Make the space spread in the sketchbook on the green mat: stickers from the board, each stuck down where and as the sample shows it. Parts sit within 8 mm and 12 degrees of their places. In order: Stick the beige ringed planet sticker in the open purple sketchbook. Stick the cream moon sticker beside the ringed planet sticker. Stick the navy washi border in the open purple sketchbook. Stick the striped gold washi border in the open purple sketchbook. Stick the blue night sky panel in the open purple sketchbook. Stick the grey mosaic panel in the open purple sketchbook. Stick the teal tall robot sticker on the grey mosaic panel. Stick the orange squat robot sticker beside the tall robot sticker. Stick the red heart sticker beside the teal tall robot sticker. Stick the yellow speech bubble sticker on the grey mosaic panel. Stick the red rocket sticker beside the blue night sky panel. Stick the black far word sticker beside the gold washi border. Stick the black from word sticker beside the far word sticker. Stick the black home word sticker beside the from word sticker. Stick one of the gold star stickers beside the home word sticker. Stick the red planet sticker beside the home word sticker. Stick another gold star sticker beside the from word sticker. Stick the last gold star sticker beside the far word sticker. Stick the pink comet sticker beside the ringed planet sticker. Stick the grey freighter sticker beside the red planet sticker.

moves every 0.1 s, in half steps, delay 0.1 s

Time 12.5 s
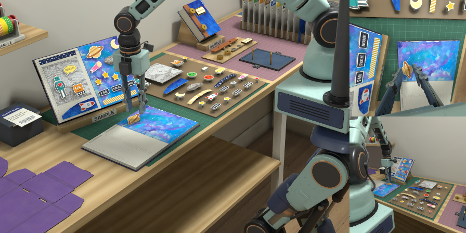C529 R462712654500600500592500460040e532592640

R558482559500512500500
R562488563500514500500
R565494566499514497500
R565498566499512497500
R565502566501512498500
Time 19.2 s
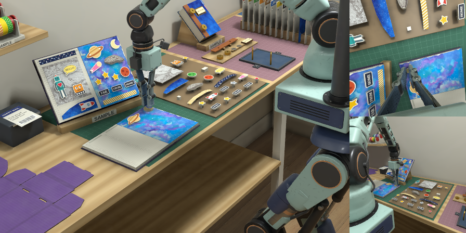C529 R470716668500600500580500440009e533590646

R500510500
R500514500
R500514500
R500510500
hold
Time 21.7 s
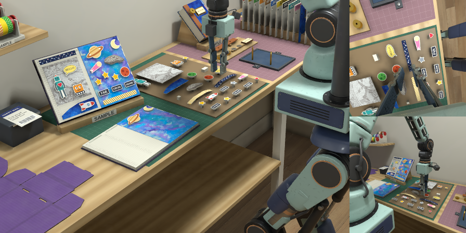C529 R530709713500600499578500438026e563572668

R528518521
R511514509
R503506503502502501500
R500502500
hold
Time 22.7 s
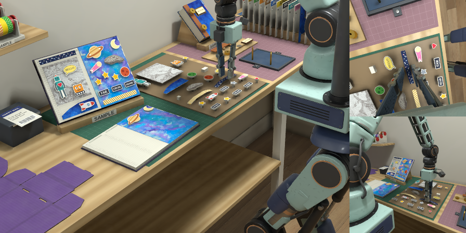C529 R537718718500600500578500437026e562575674

R500510500
hold
hold
R500500500500500500484
hold
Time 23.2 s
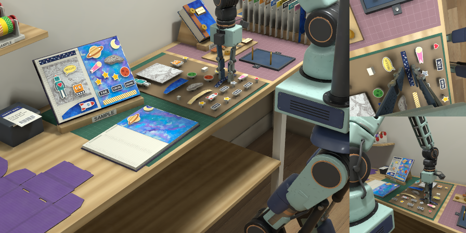C529 R537720718500600500578500437026e561577676

hold
hold
R498496499
R500480500
R499464497
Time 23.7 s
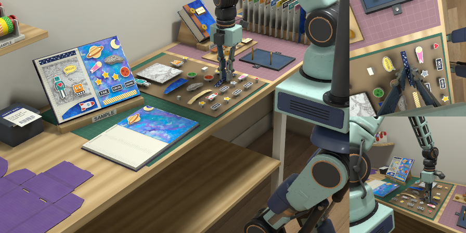C529 R537719718500600500578500437014e561577676

R491462490
R480468481
R459476463
R440480447e488492467
R426486434e481496464
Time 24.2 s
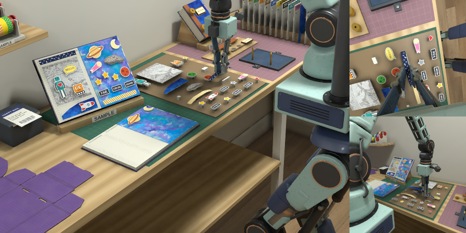C529 R530710712500600500578500437014e563572668

R423490431498498499500e475502461
R420496427e471506462
R420500427e470510463
R422500428e469512465
R419500425e467512465
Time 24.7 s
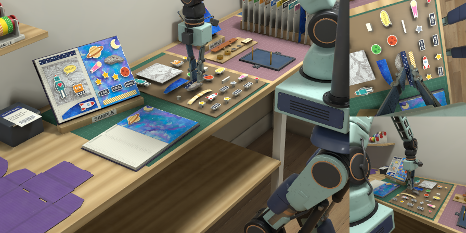C529 R508708693501600500578499438014e555573658

R419500425500498500500e466516466
R420502427
R422500428
R421500430501498503500
R420500427
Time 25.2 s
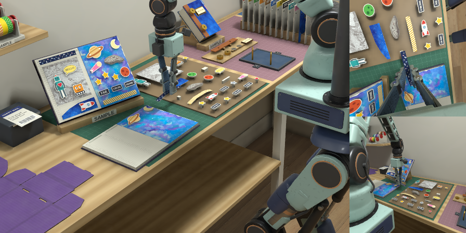C529 R488708674501600500579499438014e545578648

R422500428
R422500428
R421502430
R419502429499498502500
R420502427
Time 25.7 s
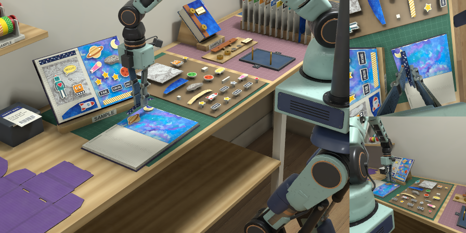C529 R466708654501600500579500439014e535588638

R420504427
R422506428
R429512436
R440518447499498502500
R457522462
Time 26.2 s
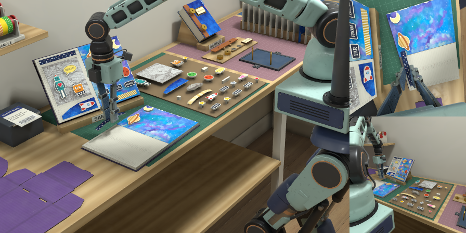C529 R443710633501600500580499440014e524605630

R474524478
R489516491
R495508496
hold
hold
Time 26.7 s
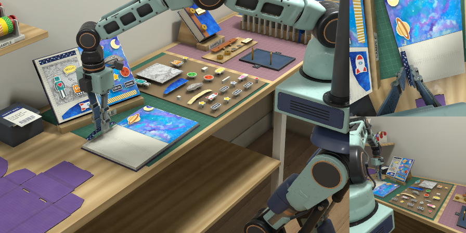C529 R437715629500600500580500440014e520614628

hold
R500510500
R500522500
R500522500
R500516500
R500510500
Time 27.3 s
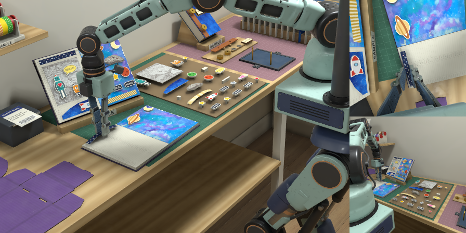C529 R437718629500600500580500441014e519616628

R500508500500500500510
R500504500500500500504
hold
R500498500
R500492500
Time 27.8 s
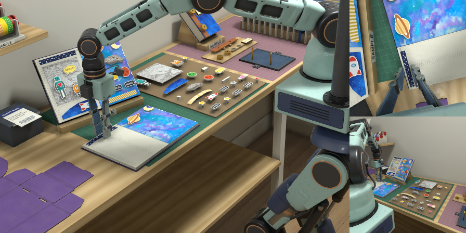C529 R437719629500600500580500441020e519617628

R500490500
R500494500
R500498500
R500498500500500500481
hold
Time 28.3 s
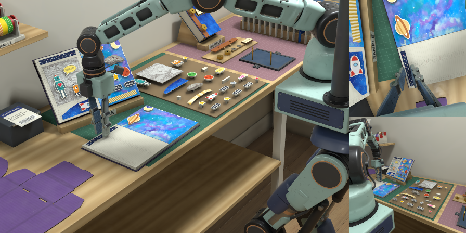C529 R437718629500600500580500441019e519616628

hold
hold
R500502500
R500508500
R500514500
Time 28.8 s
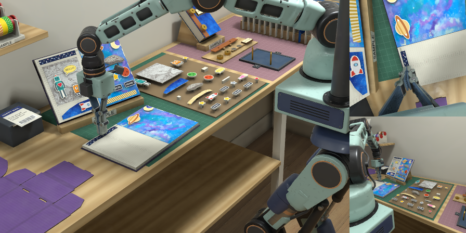C529 R438718629500600500580500441000e519616628

R500516500
R500512500
R500500500
R500492500
R498486495
